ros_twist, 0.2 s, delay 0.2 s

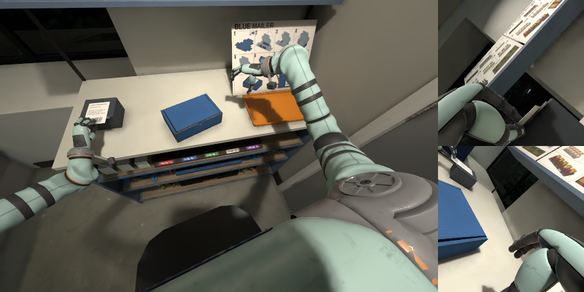R 573 -318 150, 21 15 -97, 78 57 26, 70, tips 12 -2 104, 18 81 106, 3 80 105. L 627 252 79, 90 -15 -40, -39 6 -92, 1, tips 13 -32 105, 18 -46 105, 3 -45 105. Base. Camera 139 -29 530, 45 -23 -86, -37 -93 6

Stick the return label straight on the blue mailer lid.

right_twist: {linear: {x: 0.000, y: 0.000, z: 0.000}, angular: {x: 0.00, y: 0.00, z: 0.00}}
right_gripper: {position: 0.069}
right_thumb: {thumb_x: 0.000, thumb_y: 0.000, thumb_z: 0.000}
right_index: {index_x: 0.000, index_y: 0.000, index_z: 0.000}
right_middle: {middle_x: 0.000, middle_y: 0.000, middle_z: 0.000}
left_twist: {linear: {x: -0.023, y: 0.004, z: 0.068}, angular: {x: 0.00, y: 0.00, z: 0.00}}
left_gripper: {position: 0.000}
left_thumb: {thumb_x: 0.005, thumb_y: -0.035, thumb_z: -0.017}
left_index: {index_x: -0.002, index_y: 0.018, index_z: -0.012}
left_middle: {middle_x: 0.000, middle_y: 0.005, middle_z: -0.003}
cmd_vel: {linear: {x: 0.000, y: 0.000}, angular: {z: 0.00}}
